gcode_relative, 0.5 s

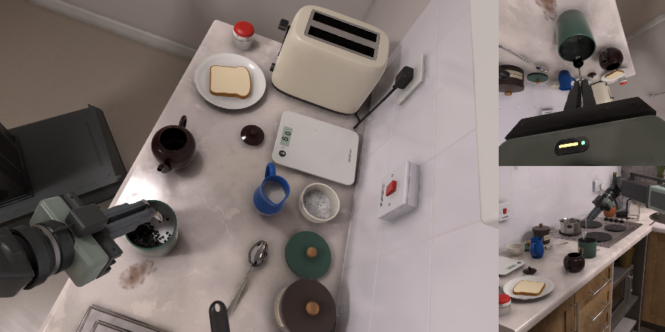R 290 -685 186, 72 23 -66, -29 96 1, 7. Camera 293 -872 703, 34 33 -88, 87 -46 17

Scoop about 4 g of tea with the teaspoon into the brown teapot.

G91 G1 X36.5 Y10.8 Z-64.0 A-8.1 B25.0 C-1.6 S0.3
